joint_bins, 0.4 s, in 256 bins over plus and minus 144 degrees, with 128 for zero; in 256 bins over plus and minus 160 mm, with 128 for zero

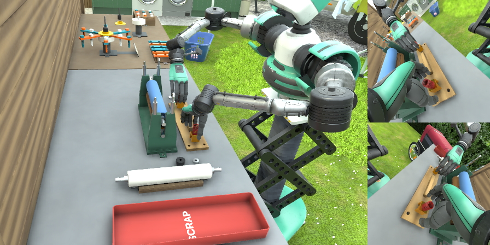R joints 100 57 -100 105 118 -54 -55, 462 -120 69, 1 2 -100, -1 100 2, 64, tips 15 7 124, 21 86 125, 4 86 126, -13 87 122, -28 89 109. L joints 108 57 -111 106 123 -50 -57, 456 128 62, 0 -1 -100, -1 100 -1, 64, tips 15 -8 124, 21 -87 126, 3 -87 125, -12 -87 122, -28 -89 109. Torso joints 221. Base. Camera 741 958 664, -23 -80 -55, -97 22 8

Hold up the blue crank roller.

138 129 127 134 122 130 153 185 128 128 128 128 128 128 128 128 128 128 128 128 128 129 128 136 132 128 131 128 126 138 187 128 128 128 128 128 128 128 128 128 128 128 128 128 128 128 131 128 128 128
